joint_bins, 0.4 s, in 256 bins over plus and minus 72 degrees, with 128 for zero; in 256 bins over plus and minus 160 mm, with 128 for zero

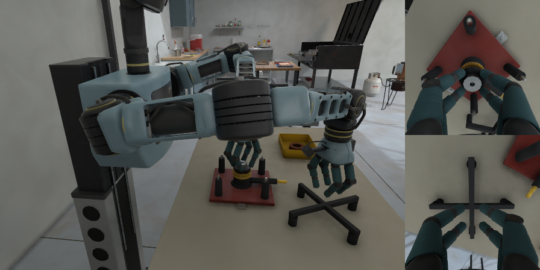R joints 104 18 -110 68 109 -81 -69, 564 -97 95, 0 0 -100, -42 91 0, 24, tips 19 -20 131, 19 20 131, -19 20 131, -19 -19 131. L joints 109 24 -105 118 -77 76 132, 347 24 87, -1 0 -100, 75 67 -1, 24, tips 19 21 131, 19 -20 131, -19 -21 131, -19 20 131. Torso joints 687. Base. Camera 328 -699 474, -13 92 -38, 99 13 -2

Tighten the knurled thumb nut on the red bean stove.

125 128 127 128 126 131 128 55 128 128 128 128 128 128 128 128 128 128 128 128 128 128 128 128 128 128 128 31 128 123 128 128 132 128 128 132 128 128 124 128 128 128 128 128
